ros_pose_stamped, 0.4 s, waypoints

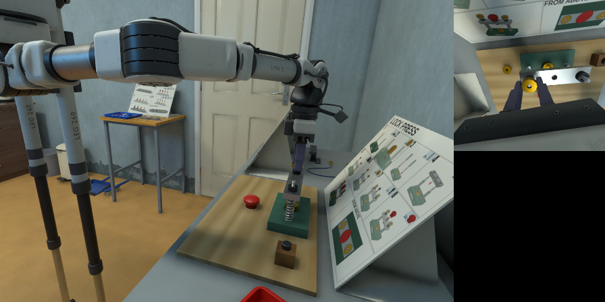R 776 358 139, 0 0 -100, 30 -95 0, 28. Base. Camera 901 -260 352, -46 84 -29, 87 49 4
pose: {position: {x: 0.7763, y: 0.3576, z: 0.1395}, orientation: {x: 0.988, y: 0.153, z: 0.000, w: 0.001}}
gripper: {position: 0.0284}
base: {forward: 0.0000, left: 0.0000, turn_left: 0.000}

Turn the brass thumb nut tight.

pose: {position: {x: 0.7763, y: 0.3575, z: 0.1397}, orientation: {x: 0.947, y: -0.320, z: -0.001, w: 0.001}}
gripper: {position: 0.0215}
